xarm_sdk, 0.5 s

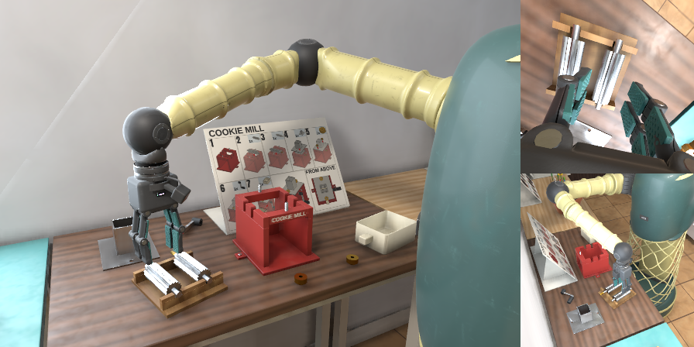R 653 137 104, -1 1 -100, 27 96 1, 54. Base. Camera 116 598 469, 52 -80 -30, -84 -54 -1
arm.set_servo_cartesian([652.5, 137.0, 104.3, 179.5, -0.6, 164.2])
arm.set_gripper_position(406)
base.move(0.0, 0.0, 0.0)

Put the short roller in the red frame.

arm.set_servo_cartesian([654.9, 135.3, 92.0, 179.5, -0.2, 164.0])
